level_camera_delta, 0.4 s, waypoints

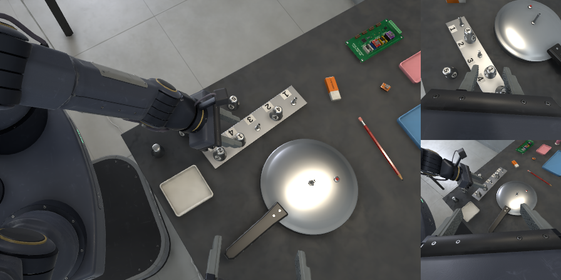R 74 580 26, 11 65 75, 98 3 -17, 110. L 59 799 292, 67 74 3, 5 -1 -100, 46. Camera 874, 1 95 32, 100 -1 0

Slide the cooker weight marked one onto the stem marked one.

R500500500500500500500 L504506499500500500500
